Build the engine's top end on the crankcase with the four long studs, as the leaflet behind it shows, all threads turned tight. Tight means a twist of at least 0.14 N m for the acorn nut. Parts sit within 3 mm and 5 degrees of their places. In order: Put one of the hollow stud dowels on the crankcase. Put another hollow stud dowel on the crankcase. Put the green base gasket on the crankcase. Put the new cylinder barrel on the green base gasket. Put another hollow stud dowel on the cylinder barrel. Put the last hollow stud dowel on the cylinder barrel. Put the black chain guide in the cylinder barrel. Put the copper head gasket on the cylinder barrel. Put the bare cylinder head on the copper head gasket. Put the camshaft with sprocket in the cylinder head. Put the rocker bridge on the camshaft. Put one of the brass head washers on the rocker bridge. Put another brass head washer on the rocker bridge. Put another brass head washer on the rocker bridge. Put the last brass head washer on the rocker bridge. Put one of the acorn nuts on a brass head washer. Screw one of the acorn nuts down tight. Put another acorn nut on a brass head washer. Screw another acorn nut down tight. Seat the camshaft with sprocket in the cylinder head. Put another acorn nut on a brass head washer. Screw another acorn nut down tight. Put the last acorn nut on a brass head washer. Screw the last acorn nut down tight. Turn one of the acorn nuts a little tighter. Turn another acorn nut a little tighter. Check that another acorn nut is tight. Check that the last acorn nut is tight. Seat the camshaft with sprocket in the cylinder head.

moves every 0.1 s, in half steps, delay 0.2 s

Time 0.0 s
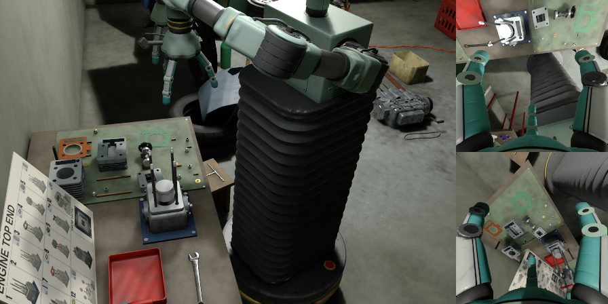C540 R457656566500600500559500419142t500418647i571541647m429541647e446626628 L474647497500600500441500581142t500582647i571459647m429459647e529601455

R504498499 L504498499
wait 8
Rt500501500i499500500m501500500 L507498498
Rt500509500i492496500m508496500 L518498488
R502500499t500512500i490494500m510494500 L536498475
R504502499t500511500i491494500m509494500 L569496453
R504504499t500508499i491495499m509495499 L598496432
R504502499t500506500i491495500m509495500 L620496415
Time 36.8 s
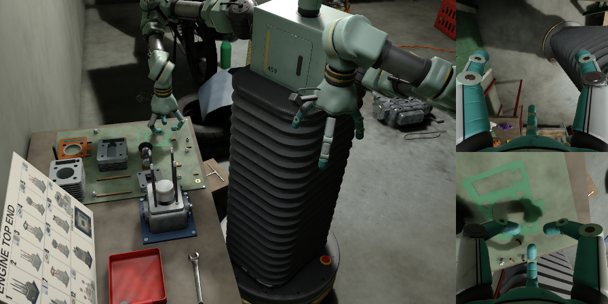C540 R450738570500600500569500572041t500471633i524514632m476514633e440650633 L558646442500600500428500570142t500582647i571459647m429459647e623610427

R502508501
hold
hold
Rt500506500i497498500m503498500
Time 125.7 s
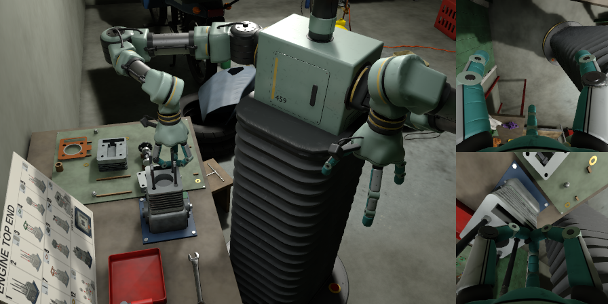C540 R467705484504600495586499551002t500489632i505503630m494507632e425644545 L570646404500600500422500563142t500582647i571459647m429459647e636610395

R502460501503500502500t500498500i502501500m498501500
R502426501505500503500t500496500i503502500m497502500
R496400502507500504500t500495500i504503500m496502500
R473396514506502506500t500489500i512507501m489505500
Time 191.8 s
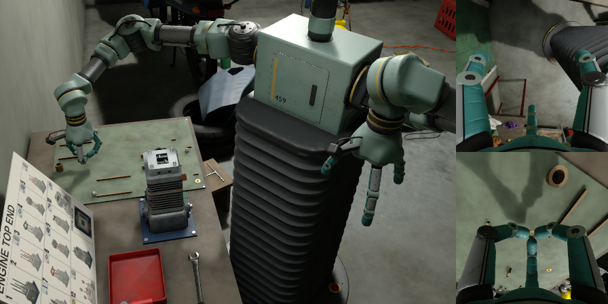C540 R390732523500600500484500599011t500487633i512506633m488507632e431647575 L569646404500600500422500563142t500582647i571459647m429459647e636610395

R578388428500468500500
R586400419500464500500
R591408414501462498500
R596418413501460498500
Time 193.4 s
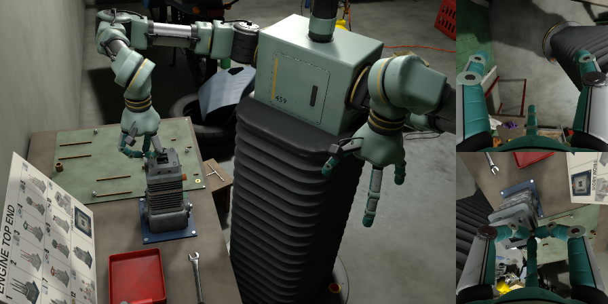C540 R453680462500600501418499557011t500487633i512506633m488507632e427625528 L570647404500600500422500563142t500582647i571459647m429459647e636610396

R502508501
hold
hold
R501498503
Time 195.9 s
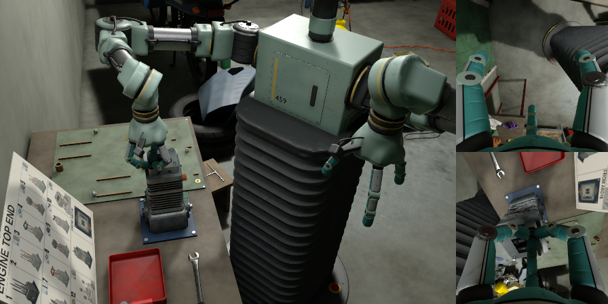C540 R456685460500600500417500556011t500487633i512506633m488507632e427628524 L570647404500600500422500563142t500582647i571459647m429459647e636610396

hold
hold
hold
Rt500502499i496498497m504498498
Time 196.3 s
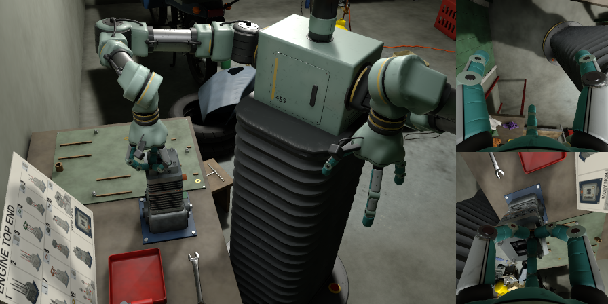C540 R456686460500600500417500556011t500487633i512506633m488507632e427629524 L570647404500600500422500563142t500582647i571459647m429459647e636610396

R501494503t500499500i499500500m501500500
R501480503t500498500i501501500m499501500
R496466507t500497500i503502500m497502500
R472460532500506500500t500494500i506503500m494503500
R446464563500510500500t500494500i506503500
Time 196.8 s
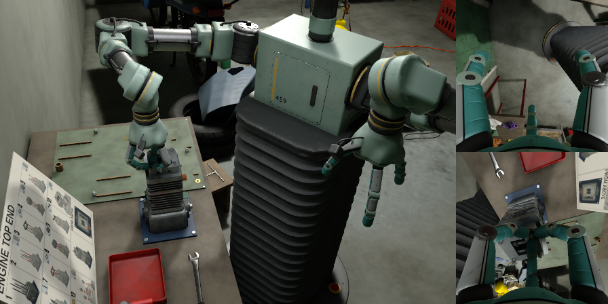C540 R456685460500600500417500556011t500486633i512506633m488507632e427628524 L570647404500600500422500563142t500582647i571459647m429459647e636610396

R424484597500518500500
R416504617500524500500
R417522627500530500500
R423532629500532500500
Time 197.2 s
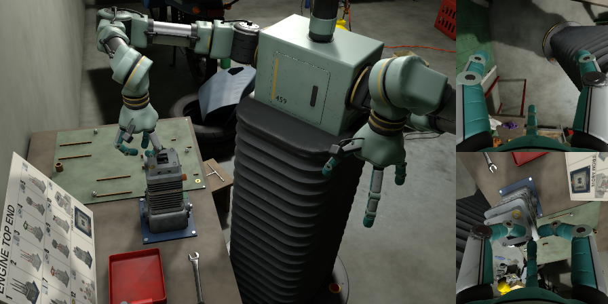C540 R448679469500600500420500560024t500480633i517509633m483510632e426625536 L570647403500600500422500563142t500582647i571459647m429459647e636610396

R430540628500534500500
R436544630502536501500
R443548631502538501500
R449552632502538501500
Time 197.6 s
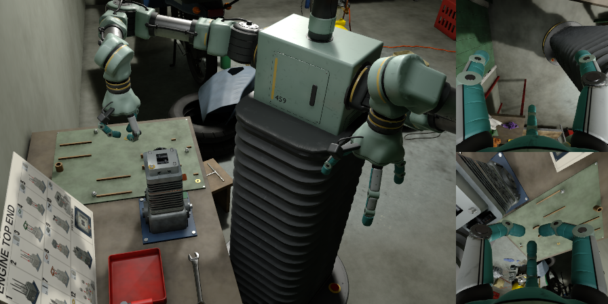C540 R433685492500600499434501575025t500479633i518510633m482510632e427630562 L570646404500600500422500563142t500582647i571459647m429459647e636610396

R456558632500538500500
R460562632500538500500
R466566631502538501500
R471570630502536501500
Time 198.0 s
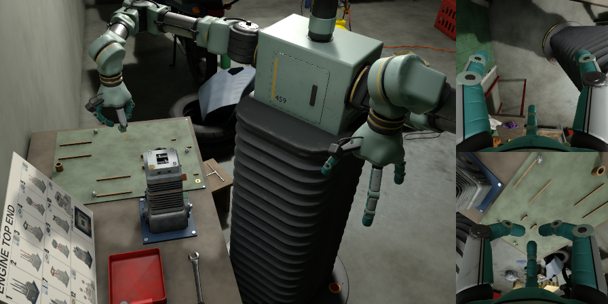C540 R423695516500600500454500589025t500479633i518510633m482510632e435637586 L570646404500600500422500563142t500582647i571459647m429459647e636610395

R478576627502534501500
R483582622500532500500
R488590614500530500500e553510552
R493596601499526502500e540512538
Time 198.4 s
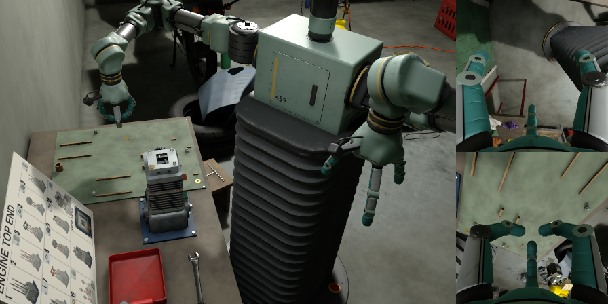C540 R417708539500600500475500597025t500479633i518510633m482510632e447640603 L570646404500600500422500563142t500582647i571459647m429459647e636610395

R499594576501520503500e523510521
R502582550501514503500e505508503
R503560525e494506494
R501540510e490506489
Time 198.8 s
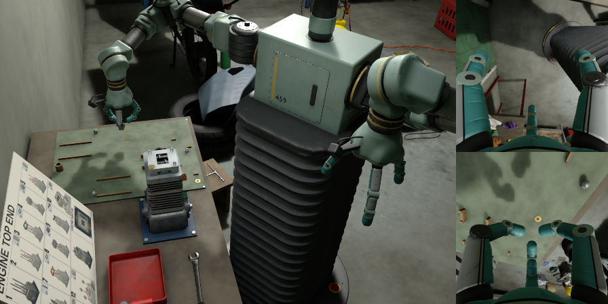C540 R415726558500600500492500600025t500479633i518510633m482510632e455642611 L570646404500600500422500563142t500582647i571459647m429459647e636610395

R503520502500500500500
R502508501
hold
hold
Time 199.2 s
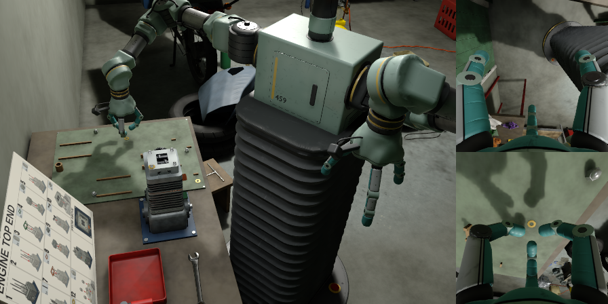C540 R415735562500600500495500600025t500479633i518510633m482510632e454643610 L569646404500600500422500563142t500582647i571459647m429459647e636610395

hold
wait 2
R504496498
hold
hold
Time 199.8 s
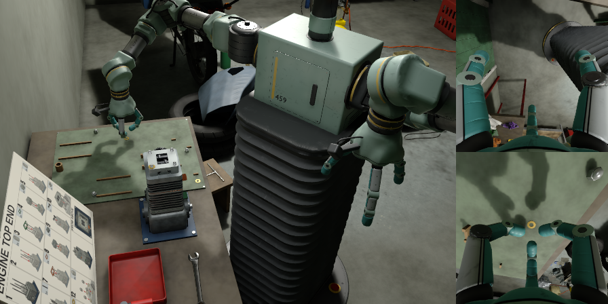C540 R415736562500600500495500600025t500479633i518510633m482510632e454643610 L570646404500600500422500563142t500582647i571459647m429459647e636610395

hold
R503508499
R501518498
R501530498
R501532498
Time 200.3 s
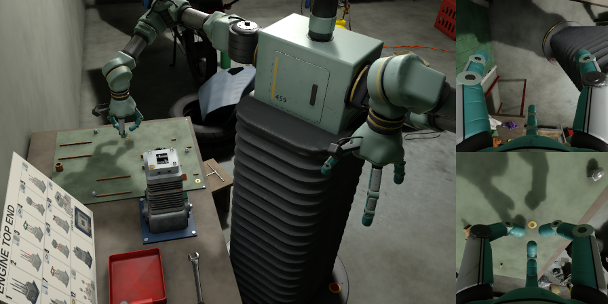C540 R415736561500600500495500600025t500479633i518510633m482510632e453643610 L570646404500600500422500563142t500582647i571459647m429459647e636610395

R503526499
R502516501
R502506501
hold
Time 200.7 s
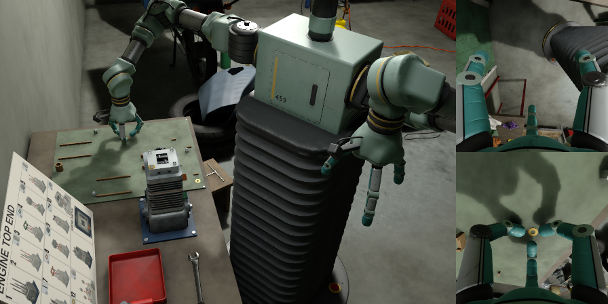C540 R415742561500600500495500600025t500479633i518510633m482510632e451643607 L570646404500600500422500563142t500582647i571459647m429459647e636610395

R503498502500498500500
hold
hold
Rt500505500i496498500m503498500
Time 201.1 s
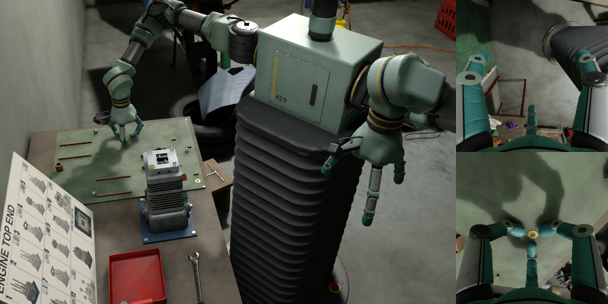C540 R415743561500600500495500600025t500479633i518510633m482510632e450643606 L570646404500600500422500563142t500582647i571459647m429459647e636610395

Rt500506500i495498500m504498500
Rm504498500
R503498499t500504500i495498500m504498500
Rt500504500i496497500m504498500
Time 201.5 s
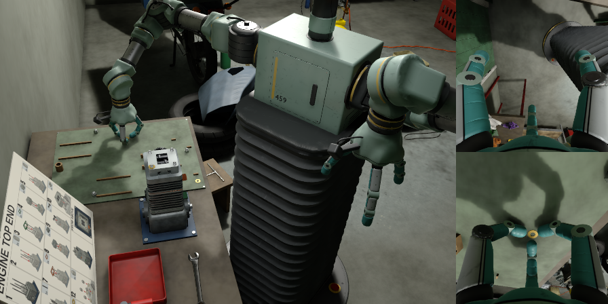C540 R415743561500600500494500600020t500483633i516509633m484509632e450643606 L570646404500600500422500563142t500582647i571459647m429459647e636610395

Rt500504500i496497500m504498500
R502498501t500504500i496497500m504498500
R502500501t500501499i498499498m502498498
Rt500503497i495497496m505497496
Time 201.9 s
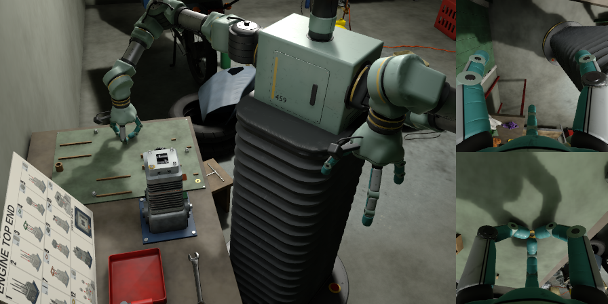C540 R415743561500600500494500600011t500487633i512507633m488507633e450643606 L570646404500600500422500563142t500582647i571459647m429459647e636610395

R502500501t500505495i492496493m508495493
Rt500505496i492496494
hold
hold
R502482501
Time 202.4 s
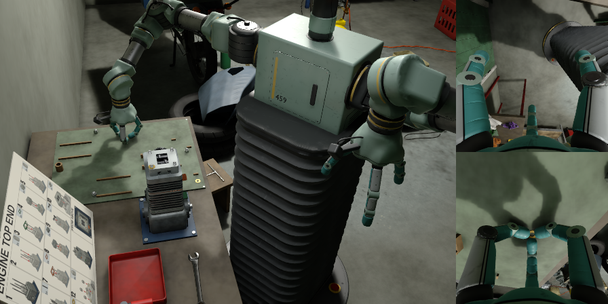C540 R415743561500600500494500600011t500487633i511506633m488507633e450643606 L570646404500600500422500563142t500582647i571459647m429459647e636610395

R504462498
R508426486500496500500
R516398470500490500500
R525382447500482500500
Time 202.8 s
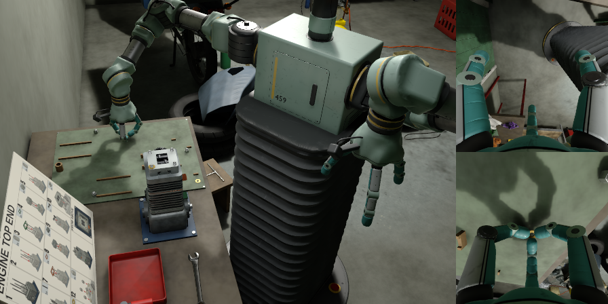C540 R416739561500600500494500600011t500487633i511506633m488507633e451643608 L569646404500600500422500563142t500582647i571459647m429459647e636610395

R533382424500476500500
R542388406500472500500
R546396395500470500500
R550406390500468500500
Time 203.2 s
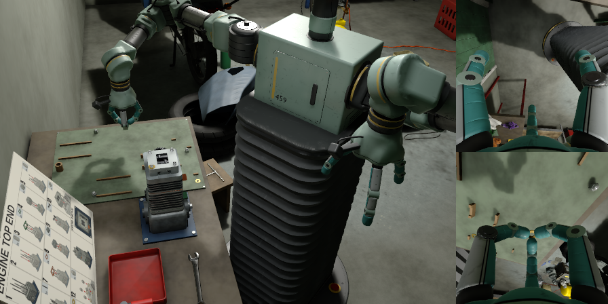C540 R420719550500600500483500598011t500487633i511506633m488507633e453641610 L570646404500600500422500563142t500582647i571459647m429459647e636610395

R553412385500466500500
R555420381500464500500
R554424378499464497500
R555430377499464497500e430474379 Le500500500
